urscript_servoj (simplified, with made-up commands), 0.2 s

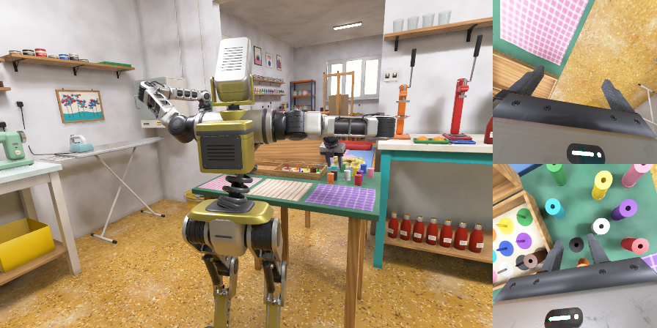R joints 68 79 -76 117 -120 74 65, 444 -386 78, 39 -17 -90, -39 -92 0, 46. L joints -34 130 42 104 121 -83 38, 413 280 243, 0 0 -100, 0 100 0, 110. Torso joints 364. Base. Camera -854 -284 399, 94 26 -23, 26 -97 -5
right: servoj([1.1828, 1.3742, -1.3190, 2.0356, -2.0935, 1.2865, 1.1333])
right: rq_move(148)
left: servoj([-0.5977, 2.2648, 0.7399, 1.8200, 2.1161, -1.4524, 0.6595])
left: rq_move(0)
set_torso([0.364])
set_base([0.000, 0.000, 0.0000])

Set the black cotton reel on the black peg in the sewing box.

right: servoj([1.1757, 1.3712, -1.3227, 2.0332, -2.1024, 1.2812, 1.1421])
set_base([0.000, 0.000, 0.0002])
